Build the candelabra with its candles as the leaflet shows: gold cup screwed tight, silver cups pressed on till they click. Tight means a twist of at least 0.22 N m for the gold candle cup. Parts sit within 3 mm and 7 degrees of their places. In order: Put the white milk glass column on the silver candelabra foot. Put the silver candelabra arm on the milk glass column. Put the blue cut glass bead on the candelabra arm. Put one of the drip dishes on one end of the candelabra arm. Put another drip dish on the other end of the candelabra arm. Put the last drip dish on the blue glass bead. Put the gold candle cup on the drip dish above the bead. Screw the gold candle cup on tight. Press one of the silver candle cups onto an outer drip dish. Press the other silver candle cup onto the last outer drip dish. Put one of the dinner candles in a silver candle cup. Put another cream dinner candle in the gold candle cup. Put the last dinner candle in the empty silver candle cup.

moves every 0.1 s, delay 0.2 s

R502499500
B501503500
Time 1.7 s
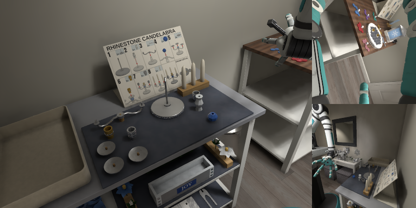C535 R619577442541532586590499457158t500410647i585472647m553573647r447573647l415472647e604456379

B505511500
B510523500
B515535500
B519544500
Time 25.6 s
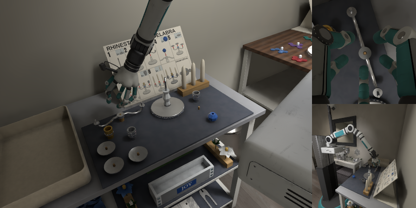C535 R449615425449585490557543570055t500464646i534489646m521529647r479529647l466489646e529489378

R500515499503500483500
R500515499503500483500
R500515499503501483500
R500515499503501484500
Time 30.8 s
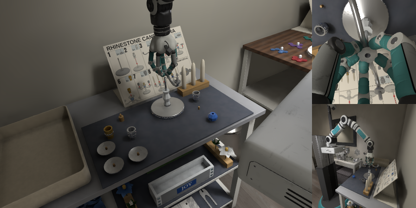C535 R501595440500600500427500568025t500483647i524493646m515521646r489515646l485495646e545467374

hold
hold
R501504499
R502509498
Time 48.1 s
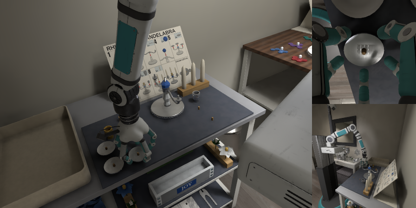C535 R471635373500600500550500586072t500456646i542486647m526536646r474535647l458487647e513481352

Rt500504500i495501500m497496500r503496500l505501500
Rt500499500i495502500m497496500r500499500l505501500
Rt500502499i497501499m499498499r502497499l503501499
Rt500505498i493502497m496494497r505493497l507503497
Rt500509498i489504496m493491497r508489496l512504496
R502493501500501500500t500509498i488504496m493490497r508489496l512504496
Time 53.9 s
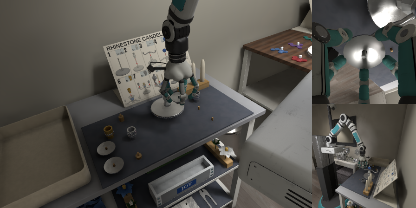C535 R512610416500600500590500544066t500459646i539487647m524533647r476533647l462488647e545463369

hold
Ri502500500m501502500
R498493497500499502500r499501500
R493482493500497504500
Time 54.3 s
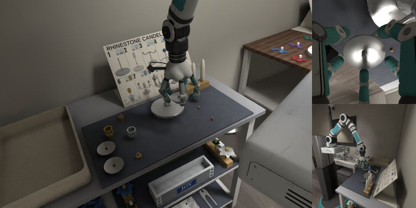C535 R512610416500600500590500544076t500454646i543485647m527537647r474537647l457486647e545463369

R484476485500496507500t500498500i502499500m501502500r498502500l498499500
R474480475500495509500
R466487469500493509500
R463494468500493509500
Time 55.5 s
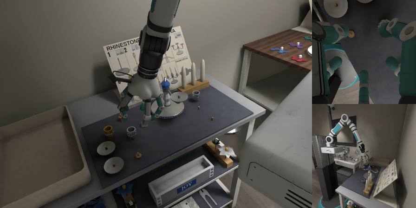C535 R474604382466594495571529564080t500452646i546485647m528539647r472539647l454485647e537457354

R465515469499494510500
R466518470499494511500
R472519475500494510500
R481518484500495508500
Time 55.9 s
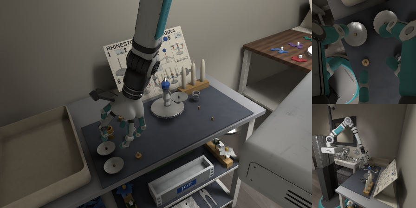C535 R458610368455589490560539570080t500452646i546485647m528539647r472539647l454485647e528463351

R490513492
R497506497
hold
R502499500500500501500
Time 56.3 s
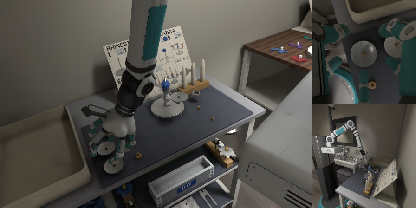C535 R451617362448584487553544573080t500452646i546485647m528539647r472539647l454485647e520470350

hold
hold
hold
R501504499501500495500
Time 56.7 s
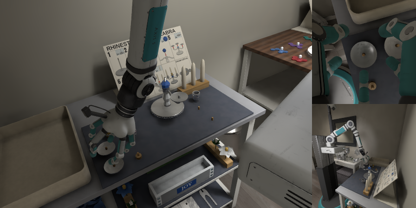C535 R451617362447584487553544573080t500452646i546485647m528539647r472539647l454485647e520471351

R502508499502500491500
R502510499502500489500
R501509500502500489500
R501508500502500490500
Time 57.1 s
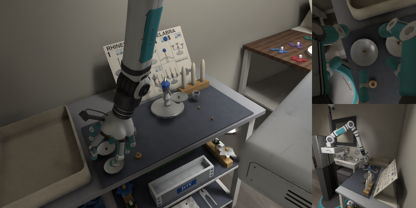C535 R451620362455588489556538574080t500452646i546485647m528539647r472539647l454485647e519472349

R502508500502500491500
R502508500502500491500
R501507500502500491500
R501508499502500491500
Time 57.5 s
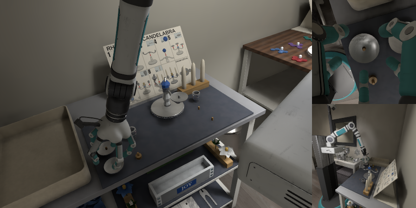C535 R451624362468594492561527575080t500452646i546485647m528539647r472539647l454485647e516474348

R501510499503500490500
R501510499503500489500
R501512500503501487500
R501513501503501486500t500502500i498501500m499498500r502498500l503501500
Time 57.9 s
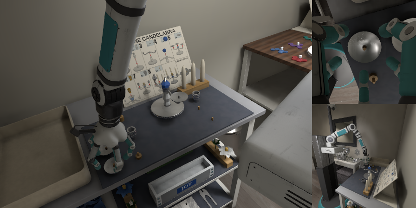C535 R451628362482598495563515576080t500452646i546485647m528539647r472539647l454485647e512478346

R501512501503500489500t500505500i495502500m497496500r503496500l505502500
R501509501502500494500
R502508500t500505500i495501500m497496500r503496500l505502500
R502507499t500505500i495501500m497496500r503496500l505501500
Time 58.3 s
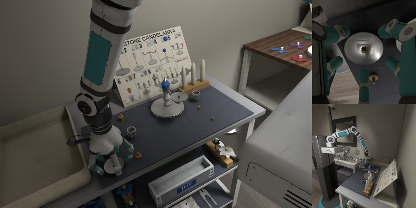C535 R452634362499600499565501576075t500455646i543486647m527537647r473537647l457486647e507486344

Rt500505500i495501500m497496500r503496500l505501500
Rt500505500i495502500m497496500r503496500l505501500
R501499500t500499500i495502500m500499500r503496500l501500500
Rt500501499i498501499m499498499r501498499l503501499
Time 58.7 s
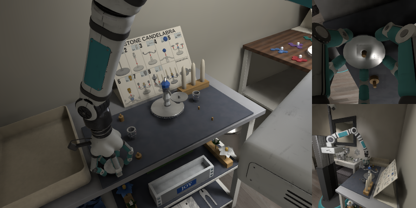C535 R452637362500600500565500576065t500460647i538487647m524533647r476533647l462488647e506489344

Rt500505499i493502498m496493498r504495498l508502498
Rt500509498i489504496m493490496r507491496l512504496
R502495501t500509498i487505496m492489496r508490496l514504496
R503484504500501500500t500509497
R505473511500502500500
R511467525500504500500m494490497
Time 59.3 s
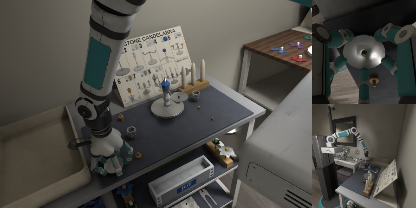C535 R452635362500600500565500576061t500461647i537488646m523532646r478531646l463488647e506488344

R515466537500505500500
R517467543500506500500
R518469543500506499500
R518470544500505499500
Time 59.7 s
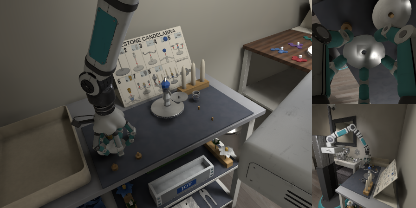C535 R456622374500600500570501572061t500461646i537487647m523532646r478531646l463488647e512479347

R518471545501505500500
R518472545501506500500
R518473545500506500500
R518473546500506500500
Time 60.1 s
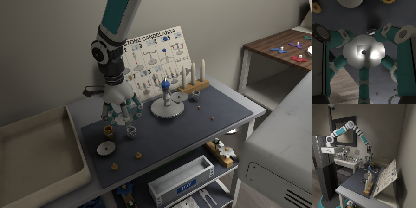C535 R463610394500600500576500565061t500461646i537487647m523532647r478531646l463488647e521473355

R519474546500506499500
R519475546500506499500
R519476547500505500500
R519477547501505500500
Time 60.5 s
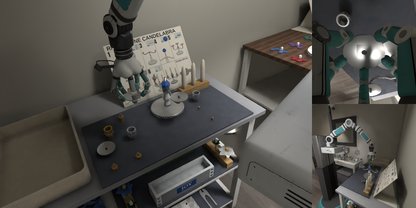C535 R470599413500600500581500558061t500461646i537487647m523532647r478531646l463488647e528470362

R520479547501506500500
R520480548500506500500
R520482549500506500500
R519484549500506500500
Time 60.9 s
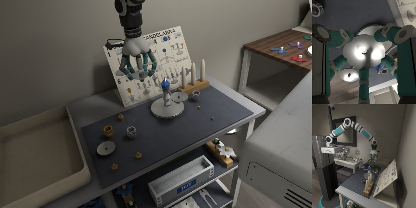C535 R477589434500600500586500551061t500461646i537487647m523532647r478531646l463488647e534471369

R519489547501505500500
R517496540501504500500
R513503530500504500500
R508509518
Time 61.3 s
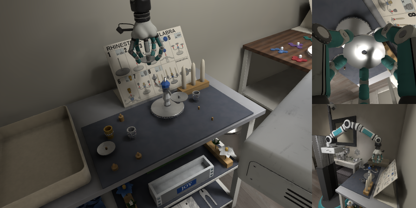C535 R484584455500600500590500544061t500461646i537487647m523532647r478531646l463488647e538478378

R504510509501502500500i488506496m494489496r506491497l513503495
R502506502
hold
hold
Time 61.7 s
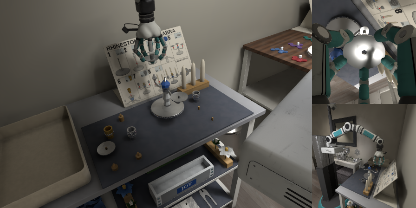C535 R487588463500600500591500541061t500461646i537488647m523532646r478531646l463488647e539486384

hold
R501511500
R501524500
R502533499
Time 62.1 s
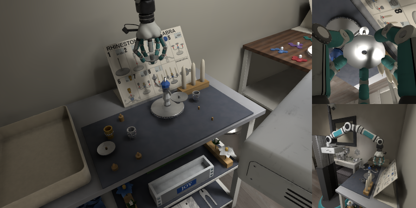C535 R487588462500600500591500541061t500461646i537488647m523532646r478531646l463488646e539486384

R502532499
R502524499
R501514500
R501508499
